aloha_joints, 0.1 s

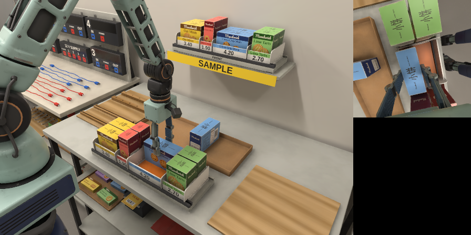R joints 15 34 5 121 -8 25 -95, 434 -76 106, 1 -1 -100, -100 -2 -1, 54. Torso joints 436. Base. Camera -111 -559 665, 67 52 -52, 61 -79 -1
[0.255, 0.599, 0.088, 2.111, -0.138, 0.430, -1.650, 0.39, 0.436, 0.000, 0.000, 0.000]

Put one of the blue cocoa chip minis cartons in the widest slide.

[0.255, 0.599, 0.088, 2.111, -0.138, 0.430, -1.650, 0.50, 0.436, 0.000, 0.000, 0.000]
